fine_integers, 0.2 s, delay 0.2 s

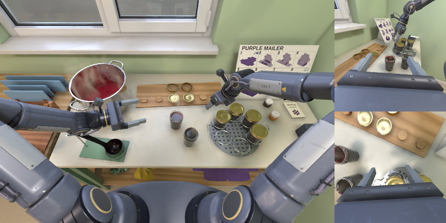R 531 -232 142, 27 17 -95, 53 -85 0, 81. L 436 115 214, 36 -92 -15, -93 -36 0, 96. Base. Head 0 54. Camera 46 0 757, 58 0 -81, 0 -100 0
53147,-23224,14216,-28967,-8241,-4745,8060,43574,11513,21414,16081,-10986,13811,9624,0,0,0,-6,9508

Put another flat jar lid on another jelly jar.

59723,-13503,12259,-27302,-9691,-6910,8060,43575,11465,21417,16076,-10992,13819,9624,1,5,-1,17,9497
